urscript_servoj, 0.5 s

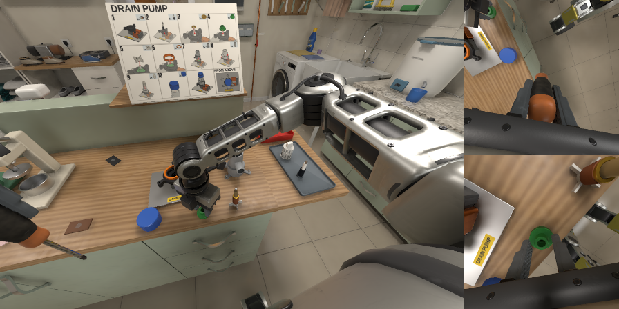R joints 89 17 -110 107 83 -71 140, 357 -20 30, 0 0 -100, -75 -66 0, 32. L joints 112 59 -79 131 -59 104 125, 280 200 287, -2 -1 -100, -74 67 1, 29. Torso joints 454. Base. Head -20 44. Camera 117 -28 471, 68 -25 -69, -34 -94 0
servoj([1.5488, 0.3032, -1.9142, 1.8596, 1.4455, -1.2385, 2.4355]) # right
rq_move(181) # right
servoj([1.9564, 1.0363, -1.3728, 2.2913, -1.0331, 1.8142, 2.1836]) # left
rq_move(188) # left
set_torso([0.454])
set_base([0.000, 0.000, 0.0000])
set_head([-0.3503, 0.7666])

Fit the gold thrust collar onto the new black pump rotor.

servoj([1.6960, 0.4435, -1.8018, 2.0022, 1.5989, -1.3571, 2.3979]) # right
rq_move(188) # right
servoj([1.9502, 1.0379, -1.3766, 2.2983, -1.0411, 1.8077, 2.1853]) # left
rq_move(255) # left
set_torso([0.457])
set_head([-0.3482, 0.7661])
